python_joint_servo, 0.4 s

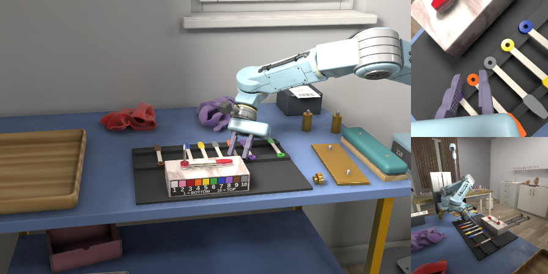R joints -26 68 -61 88 -47 -96 -89, 711 32 35, 38 54 -75, 82 -57 0, 28. Torso joints 438. Camera 960 1059 547, -16 -90 -41, -99 17 1
arm.servo_j([-0.449, 1.184, -1.066, 1.529, -0.820, -1.676, -1.552])
arm.gripper.move(0.028)
torso.move(0.438)

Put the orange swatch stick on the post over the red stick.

arm.servo_j([-0.455, 1.185, -1.065, 1.540, -0.815, -1.670, -1.558])
